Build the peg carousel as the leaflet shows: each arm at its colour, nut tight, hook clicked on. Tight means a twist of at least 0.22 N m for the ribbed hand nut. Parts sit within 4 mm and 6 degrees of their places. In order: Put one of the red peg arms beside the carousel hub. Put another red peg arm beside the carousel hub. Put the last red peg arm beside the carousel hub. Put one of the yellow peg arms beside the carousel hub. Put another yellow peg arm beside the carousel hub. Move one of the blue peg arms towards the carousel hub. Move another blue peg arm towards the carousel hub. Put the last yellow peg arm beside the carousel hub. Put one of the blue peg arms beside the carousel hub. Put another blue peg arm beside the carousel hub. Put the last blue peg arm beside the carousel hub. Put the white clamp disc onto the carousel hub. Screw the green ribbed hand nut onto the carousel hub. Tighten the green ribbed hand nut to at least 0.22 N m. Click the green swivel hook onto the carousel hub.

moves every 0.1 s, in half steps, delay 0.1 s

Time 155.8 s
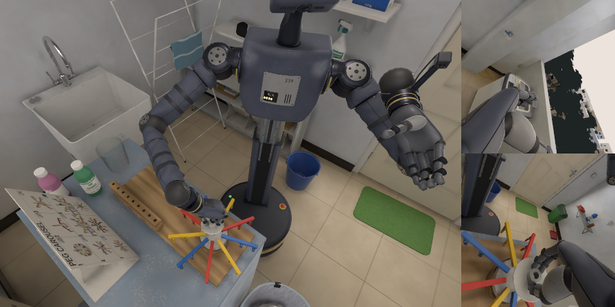C549 R491707350499598483595506531021t515528624i524563626m506563625r490543556l478542551e435657418 L588587326432496427432466565096t515512623i521394624m504394625r487393622l472396602e646646372

hold
hold
hold
R499500502488500492500
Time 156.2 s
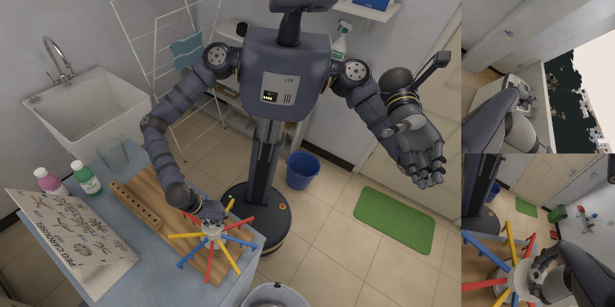C549 R491708350499598482595506531021t515528624i524563626m506563625r490543556l478542551e435657418 L587586327432496427432467565096t515512623i521394624m504394625r487393622l472396602e646646372

R498502506477498485500
R497504510474496482500
R498502508474496482500
R498504508474496482500
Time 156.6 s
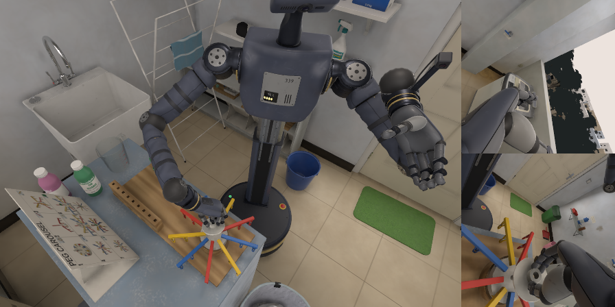C549 R491709350508595470595502532021t515528624i524563626m506563625r490543556l478542551e432659425 L587587326432496427432466565096t515512623i521394624m504394625r487393622l472396602e646646372

R500504506475496485500
R501504502484498489500
R501504498
R501506496
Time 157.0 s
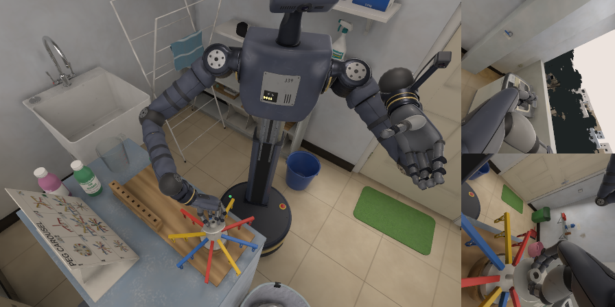C549 R491709351519587455594497534021t515528624i524563626m506563625r490543556l478542551e430662433 L587586327432496427432467565096t515512623i521394624m504394625r487393622l472396602e646646372

R500504492502500501500
R499500489513500499500
R501500490525500499500
R500502492527500499500
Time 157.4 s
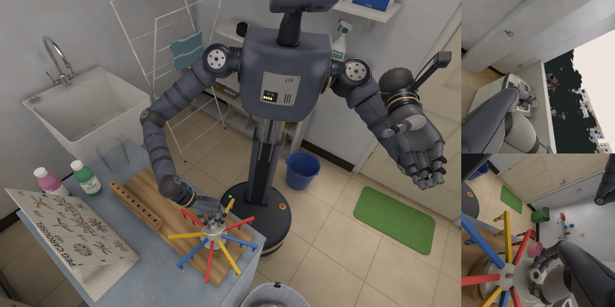C549 R491710349519589458594495534021t515528624i524563626m506563625r490543556l478542551e431662431 L587586327432496427432467565096t515512623i521394624m504394625r487393622l472396602e646646372

R501504496521500500500
R501514498e507496483
R499524502504500501500
R498532501
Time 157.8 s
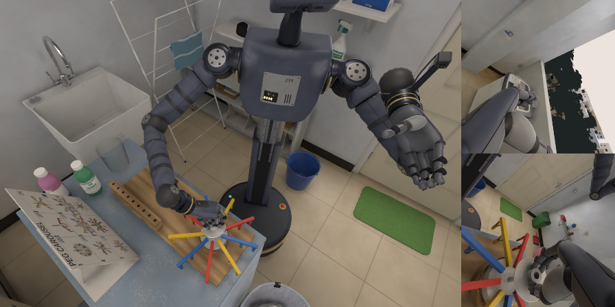C549 R491710349520594471594490533020t514528624i524563625m506564625r490543556l478542551e434661424 L587586327432496427432466565096t515512623i521394624m504394625r487393622l472396602e646646372

R498544501
R498554499
R499564498
R497576495
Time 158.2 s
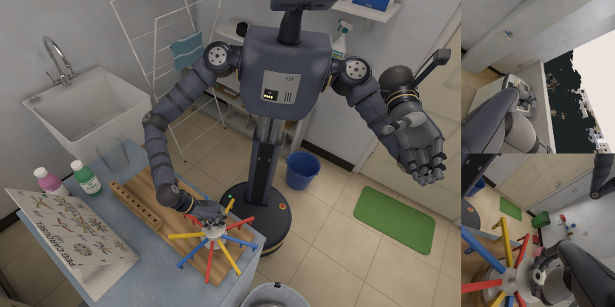C549 R491711349520593470594490532020t510528623i523562625m506565625r490543556l478542551e434661424 L588586329432496427432467565096t515512623i521394624m504394625r487393622l472396602e646646372

R497584495
R496508486502500501500
hold
hold
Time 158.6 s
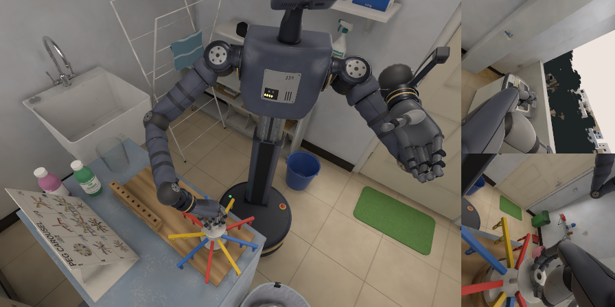C549 R491711350519593470594491532019t508529623i523561625m506566626r490543556l478542551e434661425 L588586329432496427432467565096t515512623i521394624m504394625r487393622l472396602e646646372

hold
hold
R501510504 L499500504
R500508500 L497502495
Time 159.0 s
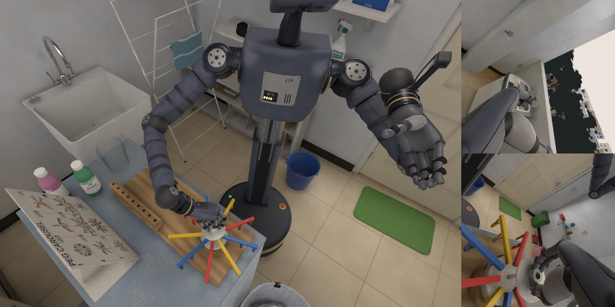C549 R491711348520593470594490532020t511529623i524562625m506565626r490543556l478542551e434661424 L587586327432496427432467565096t515512623i521394624m504394625r487393622l472396602e646646372

R497506497
R496504499
R498502499
R499500502
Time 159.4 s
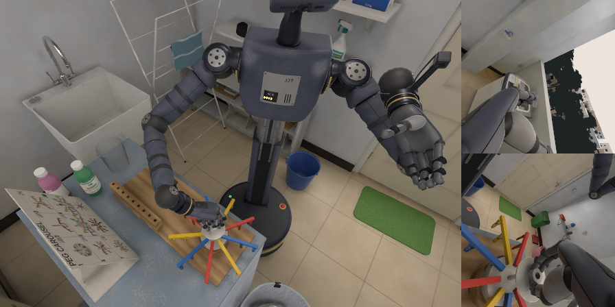C549 R491710348520593471594490532020t512529623i524562625m506565626r490543556l478542551e434661424 L587586326432496427432467565096t515512623i521394624m504394625r487393622l472396602e646646372

hold
R499498502t503515496i499493498m500491497
R498498508t502512497i499494498m500493497
R496500515499500498500 L502500501
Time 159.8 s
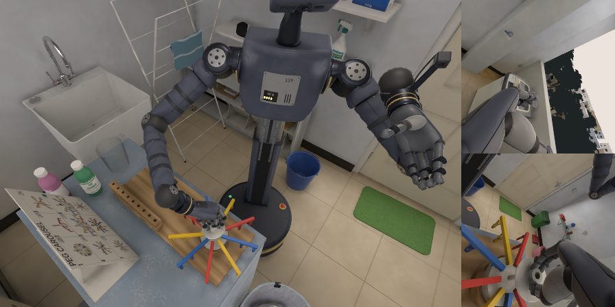C549 R491710348520593470594490532020t513529624i524562625m506565625r490543556l478542551e434661425 L587586326432496427432467565096t515512623i521394624m504394625r487393622l472396602e646646372

R496504515m500493498 L501500502
R497508510498500499500
R500506500
R502504494
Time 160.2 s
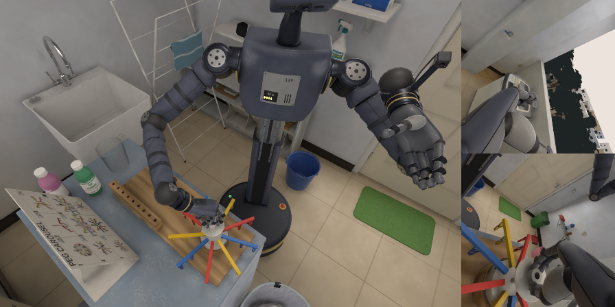C549 R490711351521593469594489532020t513528624i524562625m506565626r490543556l478542551e433662427 L587586327432496427432467565096t515512623i521394624m504394625r487393622l472396602e646646372

R505502491505500504500
R504500493514500508500
R504502495518500509500
R503504497519500507500
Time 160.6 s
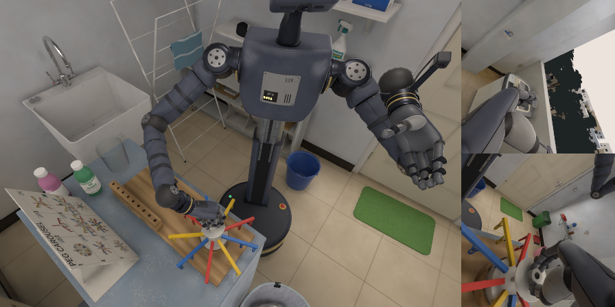C549 R490712349518595474594490532020t513528624i524562625m506565626r490543556l478542551e434661424 L587586326432496427432467565096t515512623i521394624m504394625r487393622l472396602e646646372

R501506498513500506500
R500502500505500504500t500513496
hold
hold
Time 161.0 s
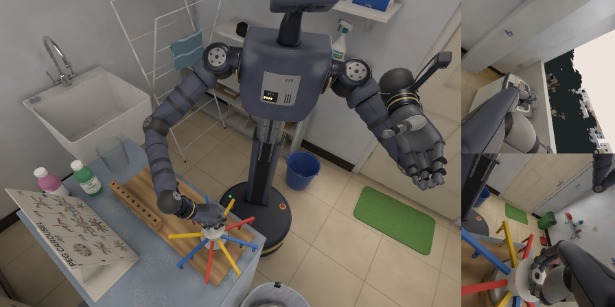C549 R491713349514597483595491531020t513528624i524562625m506565626r490543556l478542551e436661420 L587587326432496427432466565096t515512623i521394624m504394625r487393622l472396602e646646372

hold
hold
R501506498
R499510498
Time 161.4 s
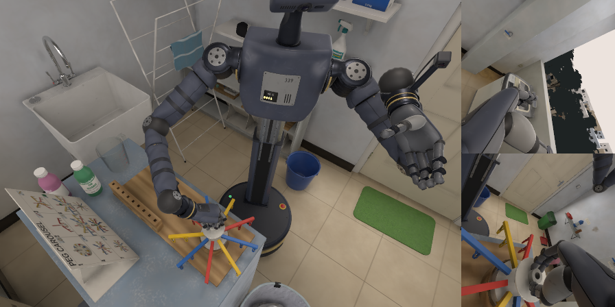C549 R491713349514597483595492531020t512528623i524562625m506565626r490543556l478542551e436661420 L587586327432496427432467565096t515512623i521394624m504394625r487393622l472396602e646646372

R500514500
R499516502
R499520502
R500522500
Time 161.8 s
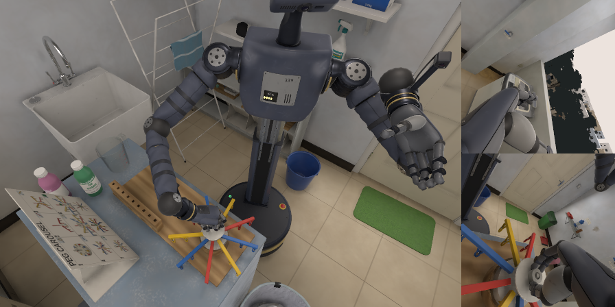C549 R490716349514597483595492531020t512528623i524562625m506565626r490543556l478542551e437661420 L587587326432496427432467565096t515512623i521394624m504394625r487393622l472396602e646646372

R502524501
R500524500e505502497
R500520500
R500516500
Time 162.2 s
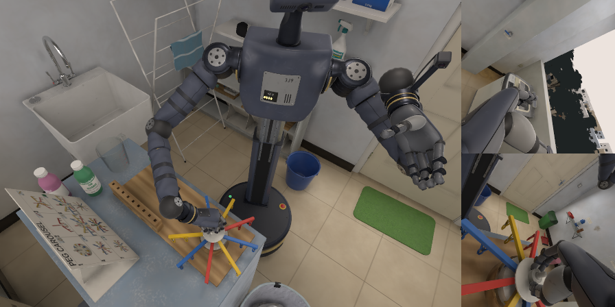C549 R490721349514597483595492531020t512529623i524562625m506565626r490543556l478542551e438663420 L587586326432496427432467565096t515512623i521394624m504394625r487393622l472396602e646646372

R500512500
R500510500
hold
Rt502513497m500492497
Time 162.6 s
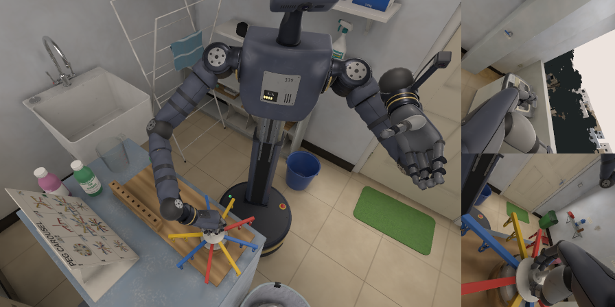C549 R491723349514597483595492531020t512529623i524562625m506565626r490543556l478542551e439663420 L587586327432496427432467565096t515512623i521394624m504394625r487393622l472396602e646646372

Rt502516496i499494498m500491496
Rt503518495i498493498m500490496
Rt502514496i499494498m500492497
Rt501505499i500498499m500497499
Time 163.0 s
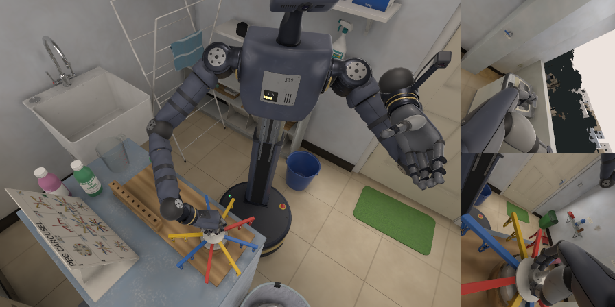C549 R491723349514597483595492531020t512529623i524562625m506565626r490543556l478542551e439664420 L587587327432496427432467565096t515512623i521394624m504394625r487393622l472396602e646646372

R500502500502500501500t500499500i500501500m500501500
Rt500497500i500502500m500502500
R500502500502500501500t500496500i500503500m500503500
R500500500t500496500i500504500m500504500
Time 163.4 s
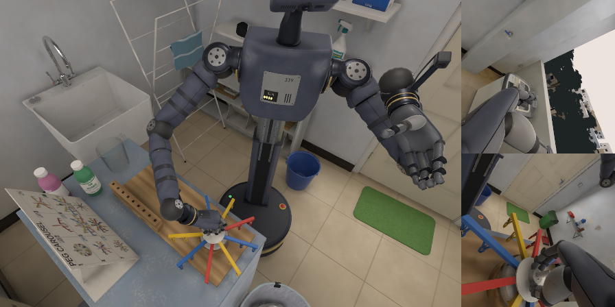C549 R491723349514598483595492531024t511527623i524564625m506567626r490543556l478542551e440663419 L587587327432496427432467565096t515512623i521394624m504394625r487393622l472396602e646646372

R500494500502500501500t502488500i500514500m500510499r500500503l500498504
R500476500t504487501i499513500m500508499r500499504l500499503
R497456503t503492501i499508500r500498507l500498505
R484450520497500503500t502500501i500501501m500501500r500499504
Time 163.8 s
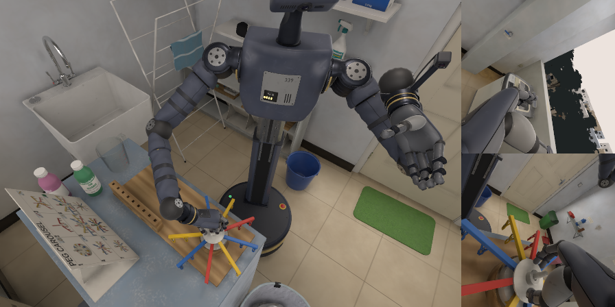C549 R491720349514598484595492531047t514515624i524577625m506576625r490542559l478540554e439663419 L587587326432496427432467565096t515512623i521394624m504394625r487393622l472396602e646646372

R469456541493498509500i500499500r500501503l500500502
R453478563490498514500i500499500r500500502l501500502
R447500570489498516500r500500502
R463506548t500501500
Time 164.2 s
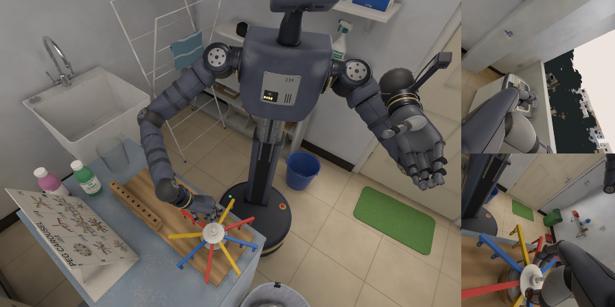C549 R483713359506598479595501532045t515517625i524576625m506577625r490541564l478539557e430658428 L587587326432496427432466565096t515512623i521394624m504394625r487393622l472396602e646646372

R487502517499498504500r500499501l500500502
Rr500499501
Rr500499501
hold
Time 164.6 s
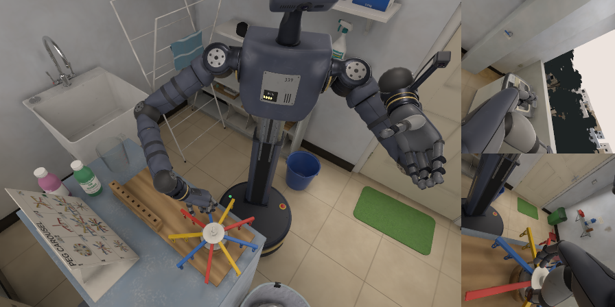C549 R479713363503597477594504533045t515517625i524576625m506577625r490540565l479539559e426656434 L587587326432496427432467565096t515512623i521394624m504394625r487393622l472396602e646646372

hold
hold
R499500502
R499500502
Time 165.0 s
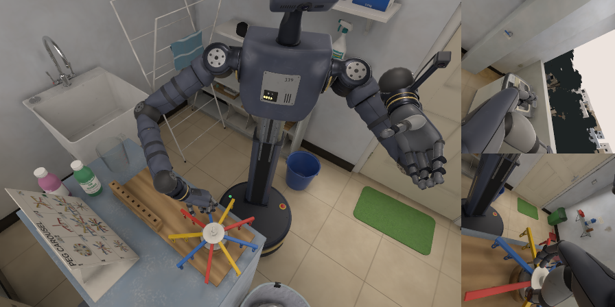C549 R479713363503597477594504533045t515517625i524576625m506577625r490540566l478539559e426656434 L587586327432496427432467565096t515512623i521394624m504394625r487393622l472396602e646646372

R500500500
hold
hold
hold
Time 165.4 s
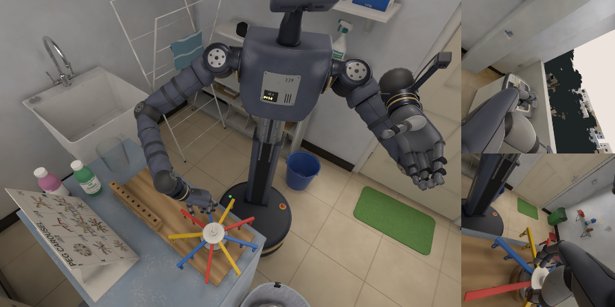C549 R479713363503597478594504533045t515517625i524576625m506577625r490540566l478539559e426656434 L587587326432496427432466565096t515512623i521394624m504394625r487393622l472396602e646646372

Re514528508
Re527550514
Re535558514
R500500500500500500500e540556512
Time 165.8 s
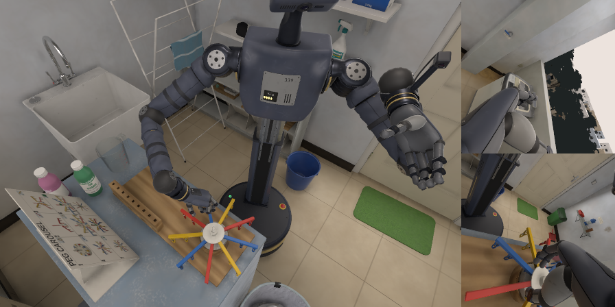C549 R479713363504597477594504533045t515517625i524576625m506577625r490540566l478539559e429661435 L587587326432496427432467565096t515512623i521394624m504394625r487393622l472396602e646646372

Re545556509
Re550554506
Re555552503
Re558550500
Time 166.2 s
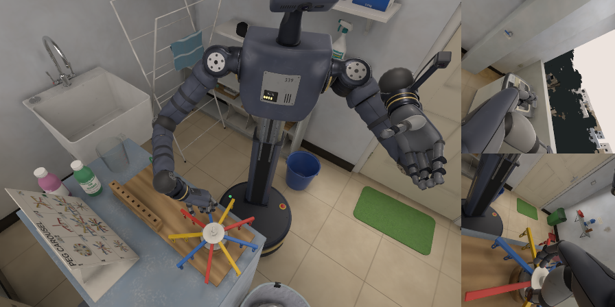C549 R479713363504597477594504533044t515517625i524576625m506577625r490540566l478539559e439673438 L587586327432496427432467565096t515512623i521394624m504394625r487393622l472396602e646646372

Re563548497
Re566544494
Re569540491
Re563530489
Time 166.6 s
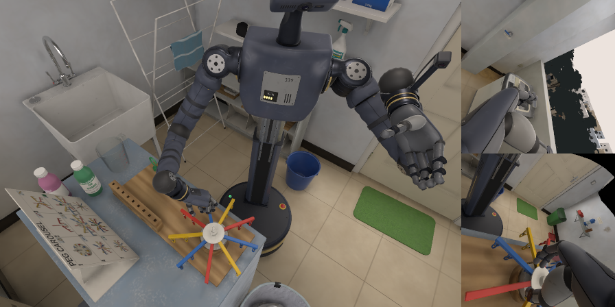C549 R479713363504597477594504533044t515517625i524576625m506577625r490540566l478539559e452683437 L587587326432496427432467565096t515512623i521394624m504394625r487393622l472396602e646646372

hold
hold
hold
hold
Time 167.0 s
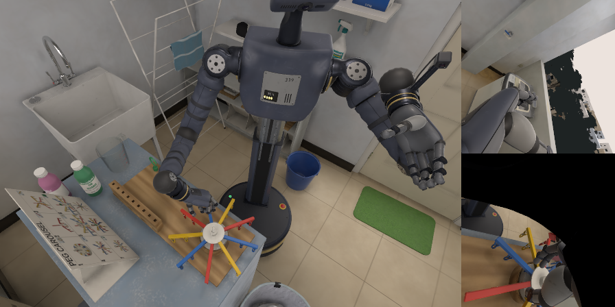C549 R479713363504597478594504533044t515517625i524576625m506577625r490540566l478539559e460687436 L587587326432496427432467565096t515512623i521394624m504394625r487393622l472396602e646646372

R474506534498498508500e459492540
R448514566494496515500e416476582
R436518584496496515500e399458598
R436518584499496512500e407444592
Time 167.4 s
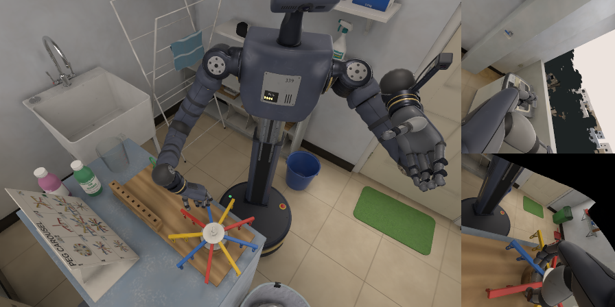C549 R472715372497597475593512534044t515517625i524576625m506577625r490540566l478539560e451685444 L588587326432496427432466565096t515512623i521394624m504394625r487393622l472396602e646646372

R437520582503494511500e431448582
R438522578505492510500
R439522574509492507500
R437520575512494503500
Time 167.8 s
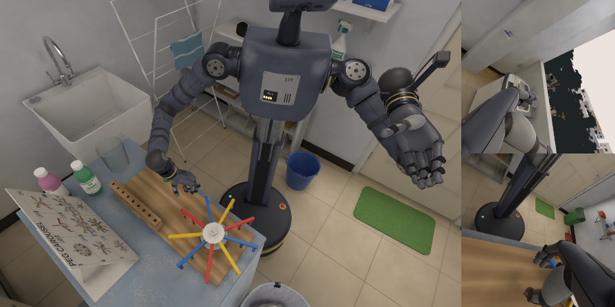C549 R458720389490597477590518539044t515517625i524576625m506577625r490540566l478539560e436675463 L587586327432496427432467565096t515512623i521394624m504394625r487393622l472396602e646646372

R434522577515494500500
R434524577518492497500
R435526575518492495500
R435528573519492493500
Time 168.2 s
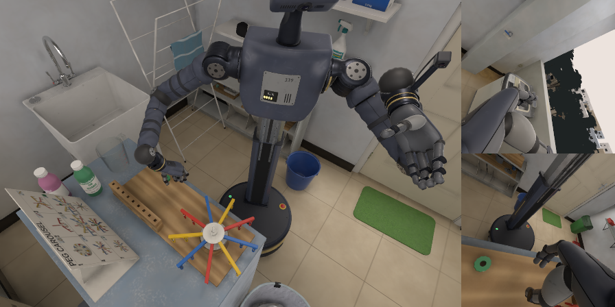C549 R443726408493599488588512546044t515517625i524576625m506577625r490540566l478539560e429665475 L587586327432496427432467565096t515512623i521394624m504394625r487393622l472396602e646646372

R441528568517494490500
R449526560515494492500
R465522542510496495500
R481516524505498497500
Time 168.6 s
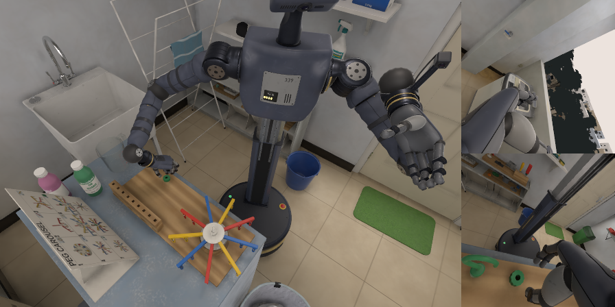C549 R433731421499600498586502550044t515517625i524576625m506577625r490540566l478539560e428661478 L587587326432496427432467565096t515512623i521394624m504394625r487393622l472396602e646646372

R493510509
hold
hold
hold
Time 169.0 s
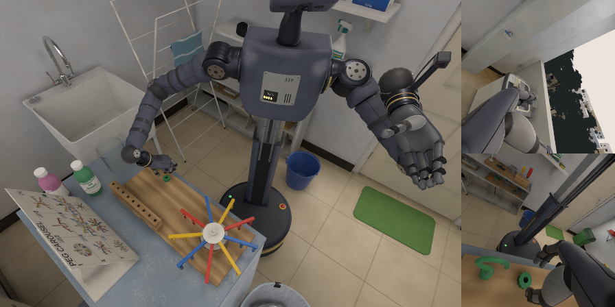C549 R431732422500600499586500551044t515517625i524576625m506577625r490540566l478539560e427661479 L587587326432496427432467565096t515512623i521394624m504394625r487393622l472396602e646646372

hold
hold
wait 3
R501520498502500499500
R499540498
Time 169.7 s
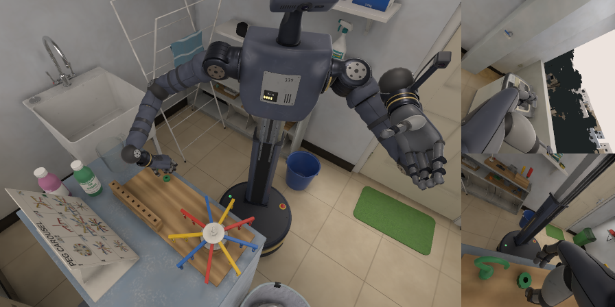C549 R431732422500600499586501551044t515517625i524576625m506577625r490540566l478539560e427661479 L587587326432496427432467565096t515512623i521394624m504394625r487393622l472396602e646646372

R499544498
R501536498
R500528500
R500522500
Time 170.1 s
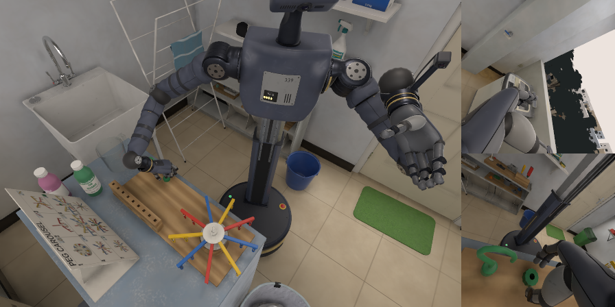C549 R431741422501600500586499551044t515517625i524576625m506577625r490540566l478539560e430666475 L587587326432496427432467565096t515512623i521394624m504394625r487393622l472396602e646646372

hold
R500504500
hold
hold
Rt500505500i500496500m500496500
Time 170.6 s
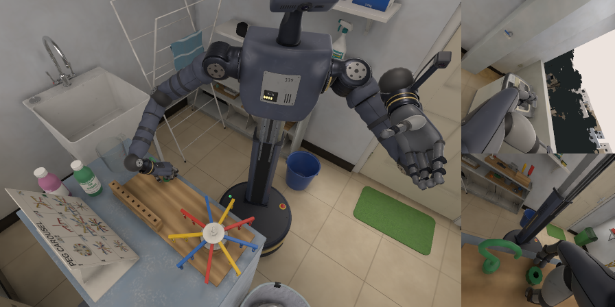C549 R431744422501600500586499551044t515517625i524576625m506577625r490540566l478539560e431667474 L587587326432496427432467565096t515512623i521394624m504394625r487393622l472396602e646646372

R502500501501498502500i500495500m500495500
Rt500505500i500495500m500495500
R500500500502500501500t500505500i500495500m500495500
Rt500505500i500495500m500495500
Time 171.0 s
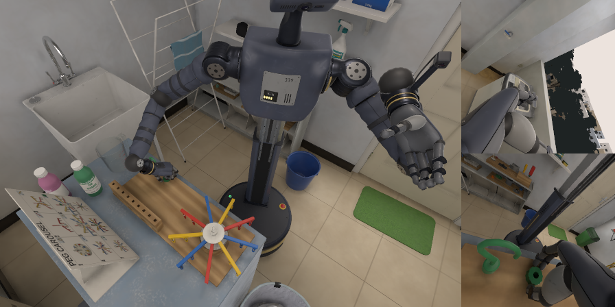C549 R431744422499600501586500551034t515522625i524571625m506572625r490540566l478539560e431667474 L587587327432496427432467565096t515512623i521394624m504394625r487393622l472396602e646646372

Rt500505500i500495500m500495500
R500496500t500500499i500501500m500495500
R502492499498500499500t500503500i500499500m500499500
R509478492496498501500t500511498i499495499m500497499r500500499l500500499
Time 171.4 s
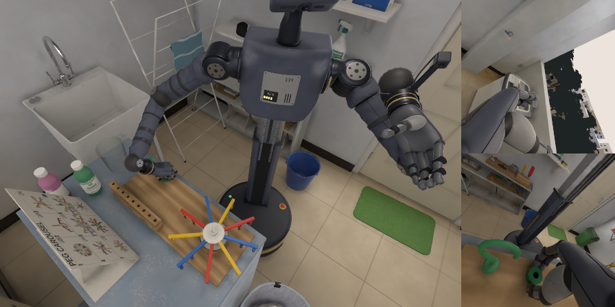C549 R431743422500600501586500551030t515523625i524569626m506567626r490540566l478539560e430667474 L587587327432496427432467565096t515512623i521394624m504394625r487393622l472396602e646646372

R518464480494494507500t501517496i499492498m500494497r500500497l501500497e498496508
R539458457488488513500t501514496i499493498m500494497
R560456436485484516500t501515496i499492498m500493497r500500497l501501497
R567456426483480516500t501516496r500500497
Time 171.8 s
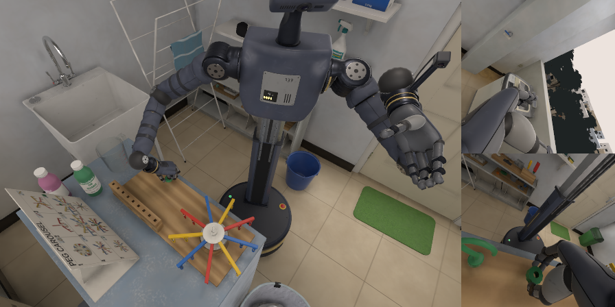C549 R437736415493600494582509556027t515526624i524568625m506567625r490540563l479539557e430666475 L587586327432496427432467565096t515512623i521394624m504394625r487393622l472396602e646646372

R568460424482478513500t501518495i499491498m500492497l500500498
R568462424483478508500t502520494i499490497m500491496r500500497l500500498
R566462423486480504500i498489497l500500498e507512433
R566464423489480501500r500501497l500501498e500500421
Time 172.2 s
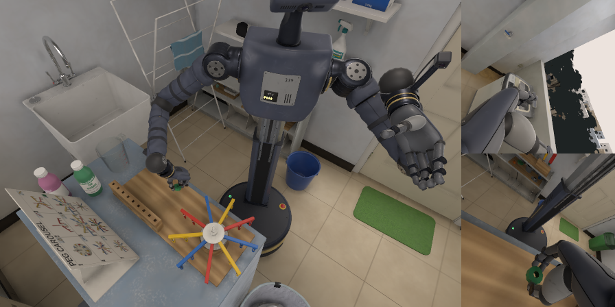C549 R451727398487597480571523566026t515526624i524568625m506567625r490540560l479540554e432670466 L587587326432496427432466565096t515512623i521394624m504394625r487393622l472396602e646646372

R566464421492478500500m500491497l500501498e502498413
R566466421494478498500e504494406
R565466419497478497500r499501499l500501499e505482397
R565466419501480496500e512478391
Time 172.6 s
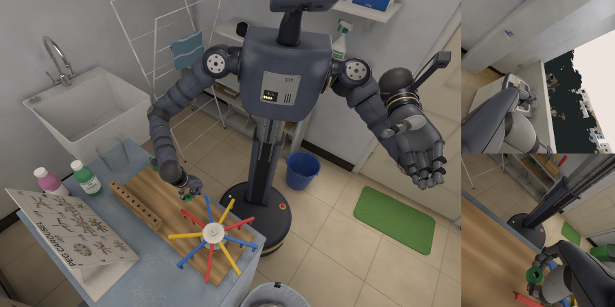C549 R466719381490596473560527576026t515526624i524568625m506567625r490541557l478541552e432670448 L587587327432496427432467565096t515512623i521394624m504394625r487393622l472396602e646646372

R565466419504480495500e526476389
R567468419505478495500r500501499l500500499e533468387
R567470419507478498500e539456384
R564474421509480498500e548454389
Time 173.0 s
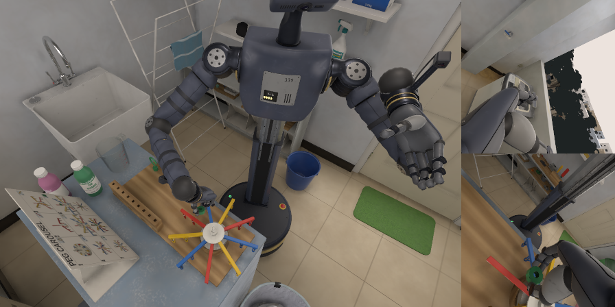C549 R480713363497597476547523585026t515526624i524568625m506567625r490542556l478542551e437664423 L587587327432496427432467565096t515512623i521394624m504394625r487393622l472396602e646646372

R558478427509482498500e553454403
R542488449506486500500e544468434
R525496472
R509502490
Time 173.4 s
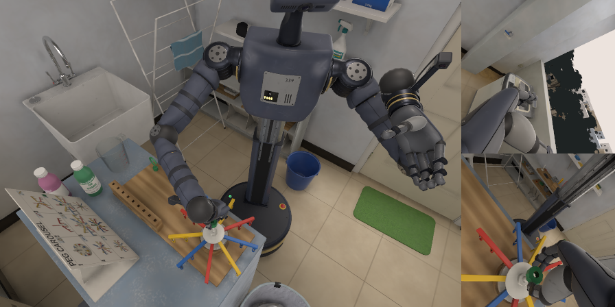C549 R491709350499598482537517591026t515526624i524568625m506567625r490542556l478542551e447655403 L588587326432496427432466565096t515512623i521394624m504394625r487393622l472396602e646646372

hold
R498500501500498500500
hold
hold
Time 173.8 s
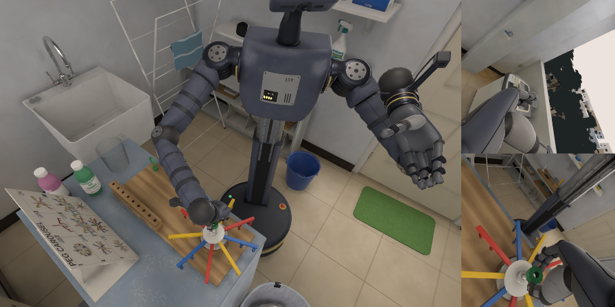C549 R492709349500598481536517592026t515526624i524568625m506567625r490542556l478542551e449655401 L587586327432496427432467565096t515512623i521394624m504394625r487393622l472396602e646646372

hold
hold
R497508503
R496514505498502499500
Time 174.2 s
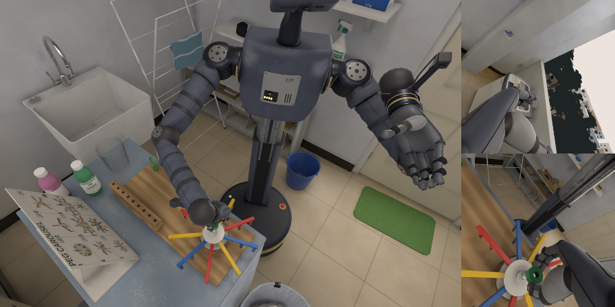C549 R492709349500598481536517592026t515526624i524568625m506567625r490542556l478542551e449655401 L587587326432496427432466565096t515512623i521394624m504394625r487393622l472396602e646646372

R497514503
R498508499
R499504496
R500502492502500499500
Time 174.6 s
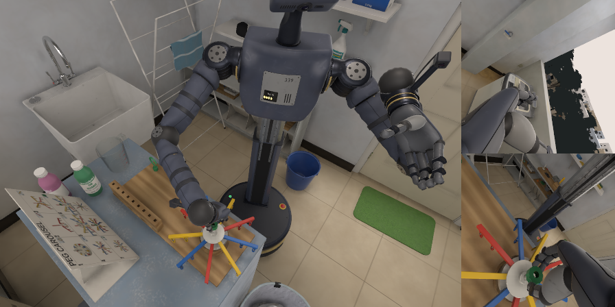C549 R491712349500598481537518591026t515526624i524568625m506567625r490542556l478542551e449656402 L587587326432496427432467565096t515512623i521394624m504394625r487393622l472396602e646646372

R501500490515500500500
R500500492525500499500e537484465
R502502494525498499500e538482463
R501506496519500499500
